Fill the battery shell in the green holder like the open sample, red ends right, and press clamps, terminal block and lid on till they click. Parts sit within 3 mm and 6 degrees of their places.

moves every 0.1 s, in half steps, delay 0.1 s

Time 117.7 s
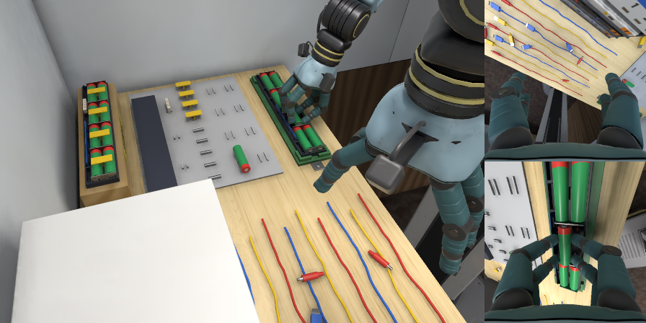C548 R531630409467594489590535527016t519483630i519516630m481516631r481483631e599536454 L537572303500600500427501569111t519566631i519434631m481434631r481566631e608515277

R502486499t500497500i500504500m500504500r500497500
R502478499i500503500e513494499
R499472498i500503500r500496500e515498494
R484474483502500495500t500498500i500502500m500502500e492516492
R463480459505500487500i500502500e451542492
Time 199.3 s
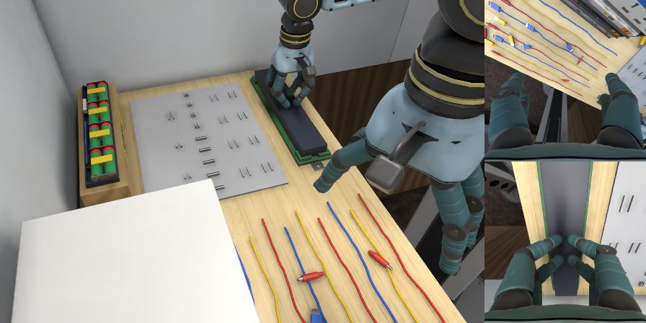C548 R527626418500600500404500471004t518489631i519509631m481510631r481491631e601556432 L537572303500600500427501569111t519566631i519434631m481434631r481566631e608515276

Rt500504500i500495500m500495500r500504500
R502500499t500504500
R502504499t500501500i500498499m500497499r500503499
R500510500t500503498i500494497m500493497r500507497
R503516501t500504498i500493497r500508497
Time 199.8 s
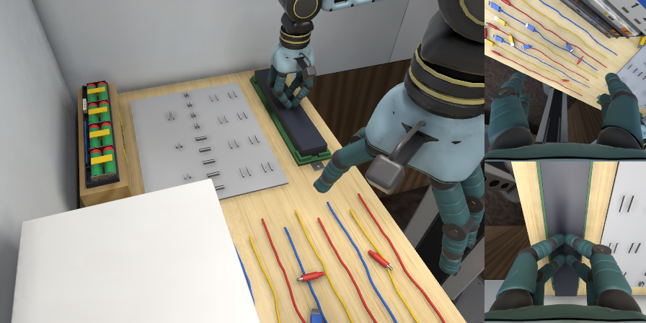C548 R527627418500600500404500471000t518492631i519506632m481507632r481493632e601557432 L537572303500600500427501569111t519566631i519434631m481434631r481566631e608515276

R503520501m500493497
R503524501498502501500t500503499
R503526501
Rt500505498i500491496m500490496r500510496
Rt500510496i500485493m500483492r500517492
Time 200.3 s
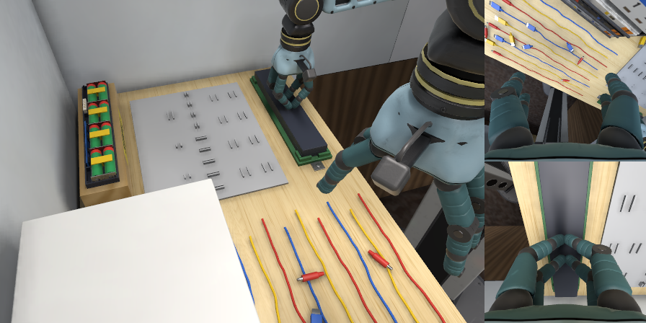C548 R527627418499600501404499471000t518493631i519505631m481506631r481494631e601557432 L538572303500600500427500569111t519566631i519434631m481434631r481566631e608515277

Rt500513494i500480489m500479489r500521489
hold
hold
R503514501
R503504501
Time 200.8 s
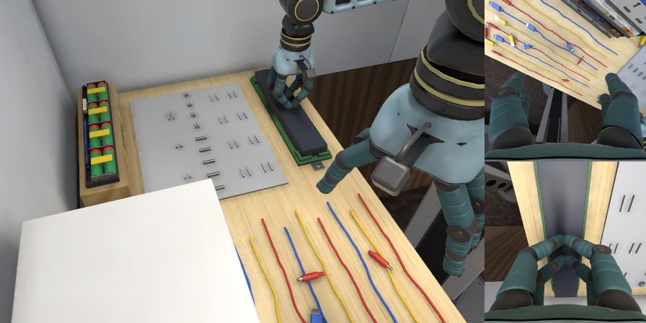C548 R527627418499600500404499471000t518494630i519505630m481505631r481495631e601557432 L537572303500600500427500569111t519566631i519434631m481434631r481566631e608515277

R503496501
R503484501t500511495i500482490m500481490
R503472501t500501498i500493495m500492495r500508495
R504464500t500483501i500516501m500515500r500485500
R500468496t500470501i500532501m500531500r500469500
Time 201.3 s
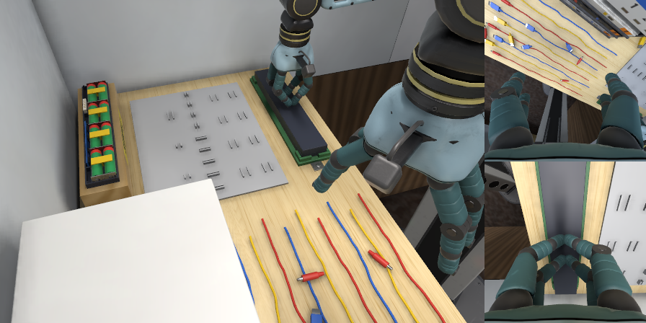C548 R527624418500600500404500471000t518491630i519506630m481507630r481493630e602556432 L537572303500600500427501569111t519566631i519434631m481434631r481566631e608515276

R493476490t500471501i500532502m500531501r500469501
R483478481t500482500i500523500
R473474472
R467466462
R462462457
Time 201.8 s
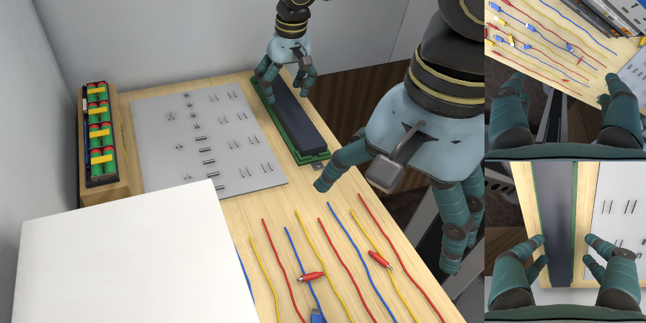C548 R523618414500600500404500471059t518462631i519537631m481537632r481463631e597558432 L537572303500600500427501569111t519566631i519434631m481434631r481566631e608515277

R459458454
R457456455
R459458454
R460460456
R464462461
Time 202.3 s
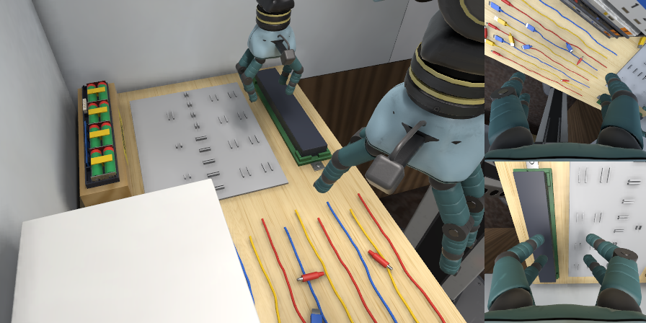C548 R513609404500600500404500471060t518462631i519538631m481538631r481463631e585563429 L537572303500600500427501569111t519566631i519434631m481434631r481566631e609515276

R468466466
R474470470
R478476474
R485482480
R490486487
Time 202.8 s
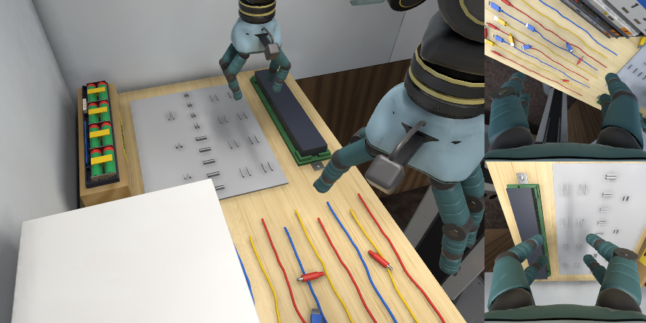C548 R507603397500600500404500471060t518462631i519538631m481538631r481463631e575565426 L537572303500600500427501569111t519566631i519434631m481434631r481566631e609515276

R494490492
hold
hold
hold
hold
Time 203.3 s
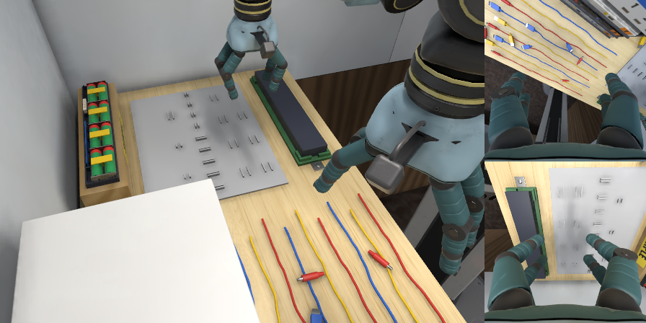C548 R505602396500600500404500471060t518462631i519538631m481538631r481463631e574565426 L537572303500600500427501569111t519566631i519434631m481434631r481566631e609515276

hold
hold
hold
hold
hold
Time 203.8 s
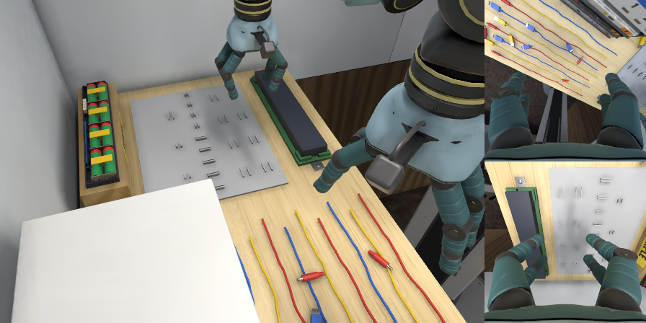C548 R505602396500600500404500471060t518462631i519538631m481538631r481463631e574565426 L537572303500600500427501569111t519566631i519434631m481434631r481566631e609515276

done
